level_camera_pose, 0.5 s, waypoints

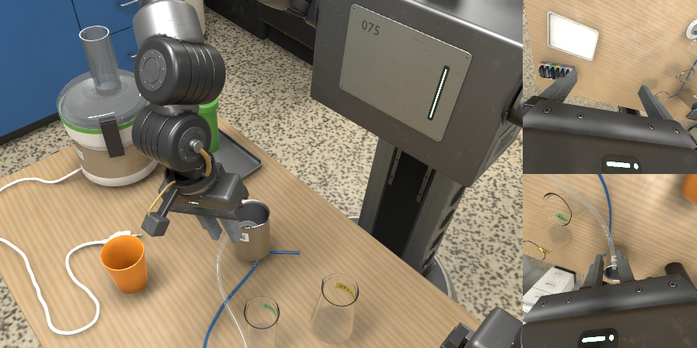R -51 594 448, 27 96 3, -91 24 34, 24. L 215 470 139, 0 100 0, -70 0 71, 110. Camera 722, 1 72 69, 100 -1 0
R487648362527596503409524534024 L554617285500600500430500571110

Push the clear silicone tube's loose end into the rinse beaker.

R487647362527596503409524534030
